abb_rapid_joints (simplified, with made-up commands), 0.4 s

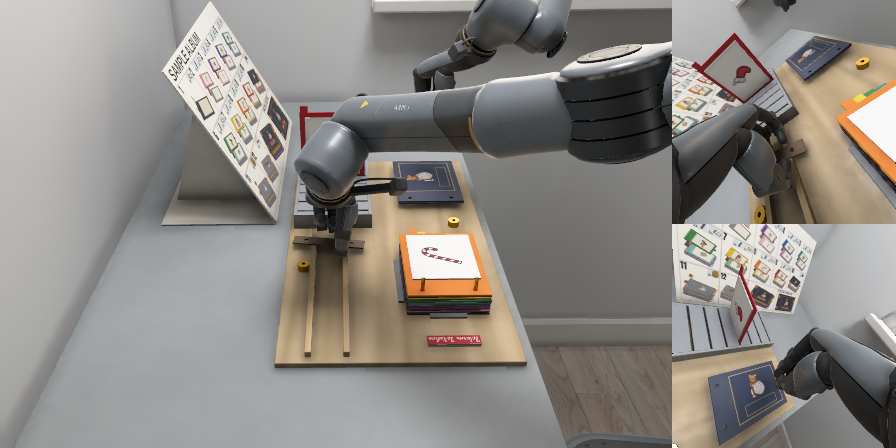R joints 72 78 -94 132 43 -84 125, 510 -241 140, -1 1 -100, 72 -69 -1, 0, tips 16 42 123, 24 53 125, 6 51 124, -13 41 61. L joints 73 22 -85 52 119 -44 -55, 644 -30 19, -1 -1 -100, -15 99 -1, 11, tips 17 -27 108, 26 -65 109, 6 -44 75, -13 -40 66. Torso joints 671. Base. Camera 551 816 582, 10 -84 -53, -99 -11 -1
T_ROB_R: MoveAbsJ [71.9,77.7,-94.1,132.3,42.6,-84.1,124.8], v10, fine, tool0;
T_ROB_R: g_MoveTo 0.0;
T_ROB_R: Set_thumb [16.3,41.9,123.1];
T_ROB_R: Set_index [24.0,52.7,125.1];
T_ROB_R: Set_middle [5.6,50.6,124.0];
T_ROB_R: Set_ring [-13.3,41.0,61.2];
T_ROB_L: MoveAbsJ [73.4,21.7,-84.8,51.9,118.9,-43.8,-54.8], v10, fine, tool0;
T_ROB_L: g_MoveTo 11.5;
T_ROB_L: Set_thumb [17.2,-26.8,107.7];
T_ROB_L: Set_index [25.6,-65.5,109.5];
T_ROB_L: Set_middle [5.6,-44.2,74.6];
T_ROB_L: Set_ring [-13.1,-40.2,66.3];
Set_torso [670.7];
Set_base [0.0,0.0,0.0];

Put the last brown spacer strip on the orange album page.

T_ROB_R: MoveAbsJ [71.9,77.7,-94.1,132.2,42.6,-84.1,124.8], v10, fine, tool0;
T_ROB_R: Set_thumb [17.2,44.6,121.8];
T_ROB_R: Set_index [24.0,50.1,124.6];
T_ROB_R: Set_middle [5.6,49.8,123.9];
T_ROB_R: Set_ring [-13.6,40.9,60.8];
T_ROB_L: MoveAbsJ [73.1,21.2,-84.7,51.2,118.8,-43.9,-55.2], v10, fine, tool0;
T_ROB_L: g_MoveTo 11.9;
T_ROB_L: Set_thumb [17.1,-26.8,107.7];
T_ROB_L: Set_index [26.2,-65.5,109.4];
T_ROB_L: Set_middle [5.6,-44.2,73.9];
T_ROB_L: Set_ring [-13.4,-40.1,65.6];
